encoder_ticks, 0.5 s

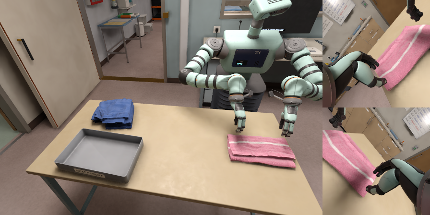R joints 74 46 -48 100 68 -94 84, 631 -115 82, 10 1 -99, 99 10 11, 38, tips 13 14 104, 18 64 105, 3 65 105. L joints 70 33 -38 97 62 -105 83, 630 73 83, 11 -2 -99, -99 10 -11, 38, tips 13 -14 104, 18 -65 105, 4 -65 105. Torso joints 158. Base. Camera 1269 -323 653, -78 -18 -60, -19 98 -5
2891,2573,1499,3183,2819,977,3004,38,13,14,104,18,64,105,3,65,105,2839,2419,1616,3151,2752,850,2990,38,13,-14,104,18,-65,105,4,-65,105,158,0,0,2048

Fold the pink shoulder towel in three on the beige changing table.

2815,2562,1475,3215,2684,1041,3022,39,13,14,104,18,65,105,3,65,105,2770,2414,1578,3175,2632,939,2981,38,13,-14,104,18,-65,105,4,-66,105,158,0,0,2048
